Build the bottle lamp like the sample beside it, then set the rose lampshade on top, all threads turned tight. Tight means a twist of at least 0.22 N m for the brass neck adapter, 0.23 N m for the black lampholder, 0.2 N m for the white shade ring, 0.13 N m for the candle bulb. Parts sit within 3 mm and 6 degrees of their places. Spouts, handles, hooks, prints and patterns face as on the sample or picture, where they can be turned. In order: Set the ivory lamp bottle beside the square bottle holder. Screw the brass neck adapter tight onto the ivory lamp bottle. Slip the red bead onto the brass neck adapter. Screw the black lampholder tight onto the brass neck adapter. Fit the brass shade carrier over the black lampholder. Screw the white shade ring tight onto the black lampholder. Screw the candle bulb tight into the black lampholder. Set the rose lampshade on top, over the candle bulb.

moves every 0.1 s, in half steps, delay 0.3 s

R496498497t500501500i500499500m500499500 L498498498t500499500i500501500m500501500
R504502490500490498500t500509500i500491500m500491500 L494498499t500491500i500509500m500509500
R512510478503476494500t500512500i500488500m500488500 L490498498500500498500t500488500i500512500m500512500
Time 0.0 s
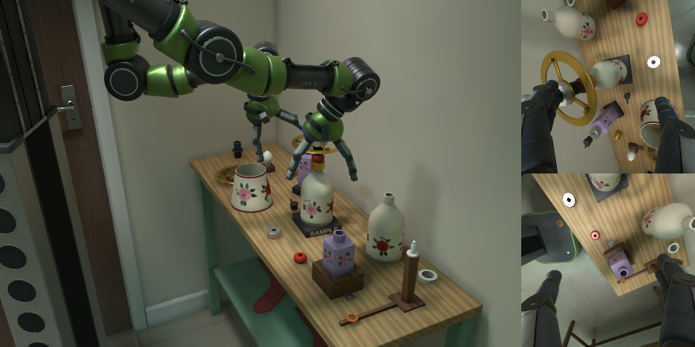C527 R528633514500600500600500499126t500425646i512574647m488574647e470552479 L508633558548588499412548501126t500575645i512426647m488426647e410584559

R521516467504464490500t500511500i500489500m500489500 L482498499t500496501i500503501m500503501
R527518460504454488500t500510499i500490499m500490499 L476498498501500496500t500486503i500510502m500510502
R529516458504450488500t500511500i500489500m500489500 L468498497501500496500t500499500i500501500m500501500
R529512458502448488500t500511500i500489500m500489500 L462500498501500496500t500487501i500511501m500511501
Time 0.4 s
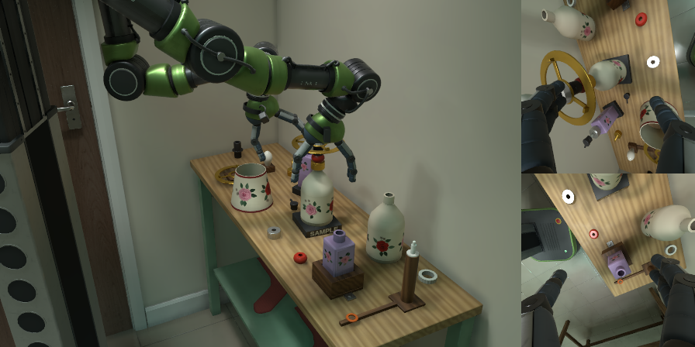C527 R530634512502600501600498508109t500436646i512562647m488562647e471551479 L507633558548588499412548501113t500566646i512436647m488436647e409584559

R527508458500448490500t500512500i500488500m500488500 L458498499501500494500t500480500i500515501m500515501
R527504458499448492500t500511500i500489500m500489500 L452500498t500502499i500499499m500499499
R527496458497446493500t500511500i500489500m500489500 L450500498499500494500t500495500i500505500m500505500
R527490458497446495500t500511500i500488500m500488500 L446500498t500514498i500491498m500491498
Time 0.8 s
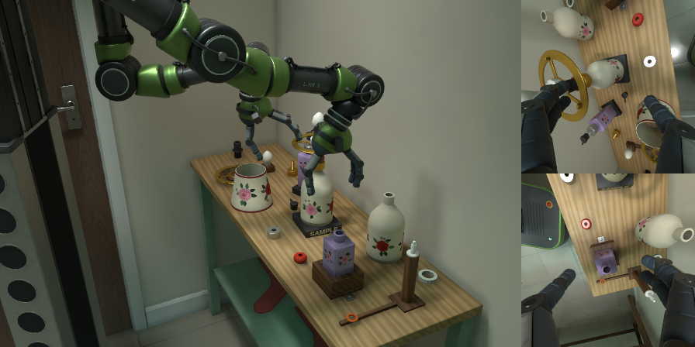C527 R535637505507600504593492535084t500449646i512550647m488550647e471551477 L502633558550587500413550501092t500553648i512444649m488444649e402584560

R525480457494446499500t500512500i500488500m500488500 L443502499t500509498
R525476457494446501500t500512500i500488500m500488500 L445502500
R525468455494448501500t500504499i500497499m500497499 L447502500
R524464453496448501500t500513497i500490498m500490498 L450502498
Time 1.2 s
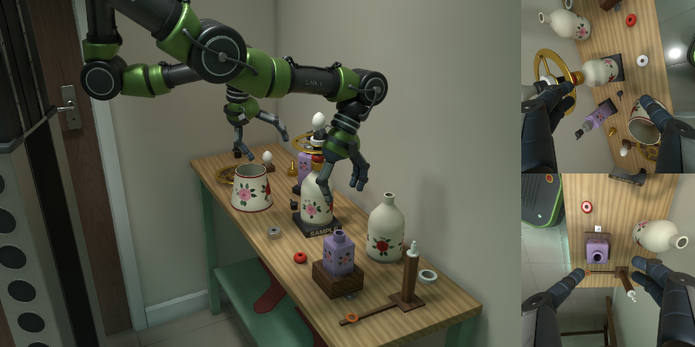C527 R539636499509599505579490561057t500462646i512536647m488536647e472551476 L494633558552585499415552501100t500559647i512442648m488442648e393583560

R522462451496448501500t500505499i500497499m500497499 L454502499
R520458449496446501500t500513497i500490498m500490498 L456502497
R518456448496446501500t500498501i500501501m500501501 L460500498502500502500
R516452448495446503500t500496501 L464498498501500504500
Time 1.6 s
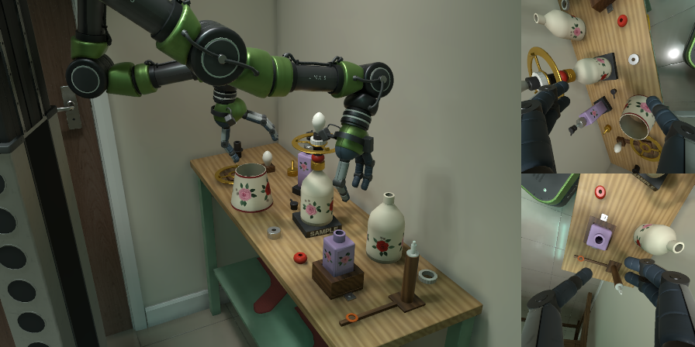C527 R544631492506600505558492581036t500474644i512527646m488527646e472552474 L486633559552585499415552501106t500563646i512439647m488439647e385582560

R515450446495446503500 L468496499501500506500
R514450448495446503500t500497501 L470494499499500506500
R512450447498448502500 L474494500499500506500
R513450445498448502500 L476494500
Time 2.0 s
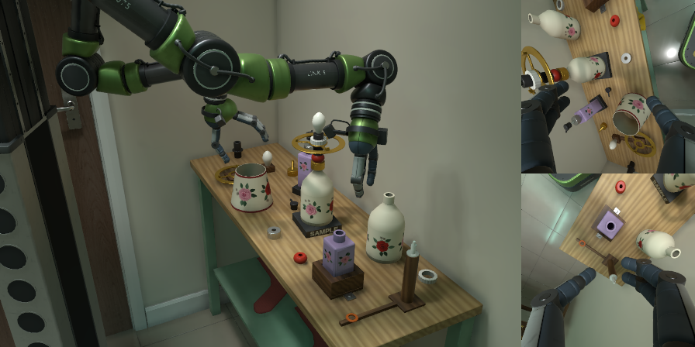C527 R547623483503600504529495596038t500472645i512527646m488527646e469556471 L480633559551586499414551501106t500563646i512439647m488439647e380580560

R512454447498454502500 L480496499
R513460454498462502500 L482496499502500502500
R510472465498474502500
R505484479 L492498499
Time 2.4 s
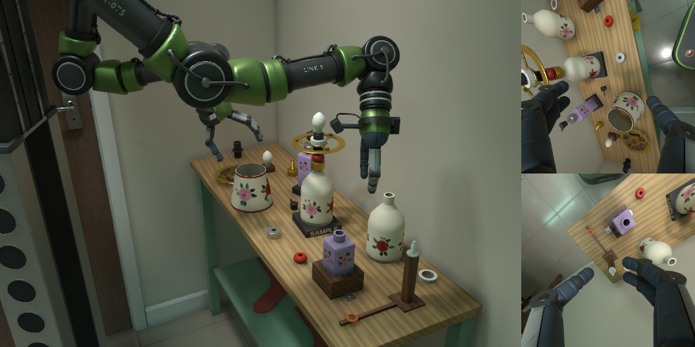C527 R549616475501600504502496600039t500472645i512528647m488528647e466560467 L476633559549587499413549501106t500563646i512439647m488439647e378580560

R502492490500492500500
hold
hold
hold
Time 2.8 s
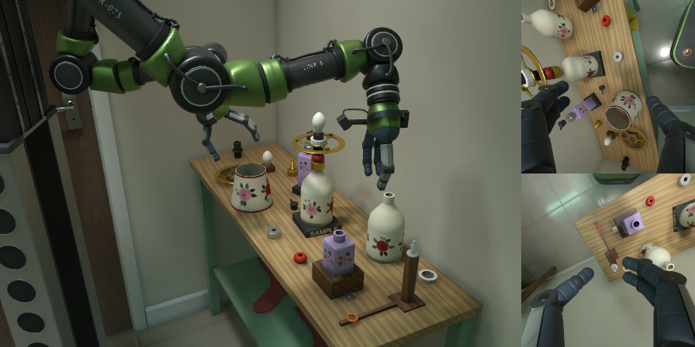C527 R550613471500600503493497600039t500472645i512528647m488528647e466561465 L475632559548588500412548501106t500563646i512439647m488439647e377579560

hold
hold
hold
R496498499
L496498499
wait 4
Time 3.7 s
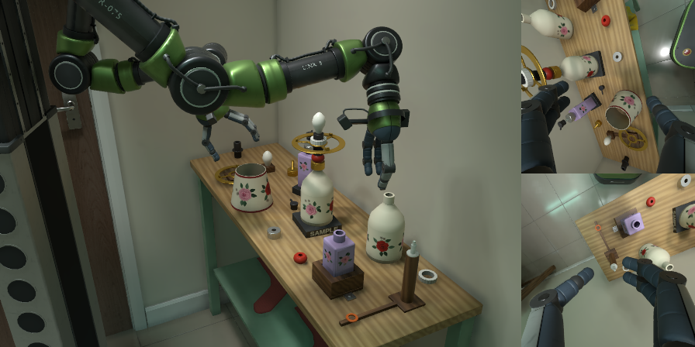C527 R550613471500600503493497600039t500472645i512528647m488528647e465561465 L475632559548588500412548501106t500563646i512439647m488439647e377579560

B503501506
B510504520
L500500500 B519508538
B527511553
B531513561
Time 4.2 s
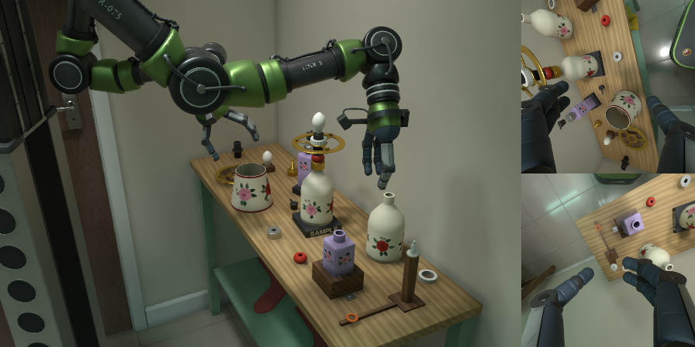C527 R551613473500600504491496600039t500472645i512528647m488528647e468561467 L474632560548588500412548500106t500563646i512439647m488439647e377579560

B531513561
B527511553
B520507539
B510504521
